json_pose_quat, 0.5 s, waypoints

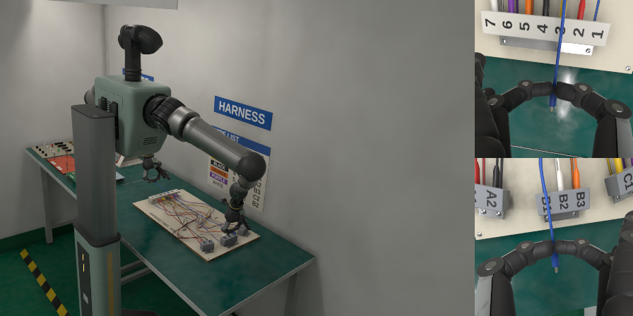R 365 -303 101, 13 20 -97, 99 -4 13, 0, tips 0 -9 129, 23 85 142, 0 7 131, -23 82 144. L 359 332 103, 12 -19 -97, -99 -3 -12, 0, tips 0 9 129, 23 -82 143, 0 -8 131, -23 -82 143. Base. Camera -666 -1316 977, 67 66 -34, 72 -68 9
{"right": {"position": [0.365, -0.303, 0.101], "rotation": [0.024, -0.712, -0.691, -0.118], "gripper": 0.000, "thumb": [0.000, -0.009, 0.129], "index": [0.023, 0.085, 0.142], "middle": [0.000, 0.007, 0.131], "ring": [-0.023, 0.082, 0.144]}, "left": {"position": [0.359, 0.332, 0.103], "rotation": [0.026, 0.710, -0.696, 0.109], "gripper": 0.000, "thumb": [0.000, 0.009, 0.129], "index": [0.023, -0.082, 0.143], "middle": [0.000, -0.008, 0.131], "ring": [-0.023, -0.082, 0.143]}, "base": [0.000, 0.000, 0.000]}

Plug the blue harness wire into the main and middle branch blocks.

{"right": {"position": [0.394, -0.315, 0.050], "rotation": [0.017, -0.712, -0.692, -0.114], "thumb": [0.000, 0.001, 0.123], "index": [0.023, 0.087, 0.141], "middle": [0.000, -0.009, 0.121], "ring": [-0.023, 0.089, 0.140]}, "left": {"position": [0.389, 0.322, 0.052], "rotation": [0.023, 0.707, -0.697, 0.115], "thumb": [0.000, -0.001, 0.122], "index": [0.023, -0.078, 0.145], "middle": [0.000, 0.008, 0.120], "ring": [-0.023, -0.078, 0.145]}}
